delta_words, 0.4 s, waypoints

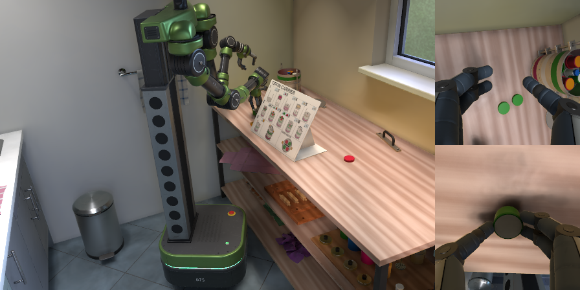R 139 937 2256, 1 100 0, 49 0 -87, 33, tips 0 -26 145, 12 25 146, -12 24 147. L 127 751 2537, 24 87 44, 96 -29 5, 41, tips 0 30 145, 12 -28 146, -12 -28 146. Base. Camera 1762, -4 45 89, 100 9 0

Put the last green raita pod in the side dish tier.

R up 12 cw 1 close 15t500514496i500487496m500486496 L right 0 tipaway 0t500499500i500500500m500500500 B500500500
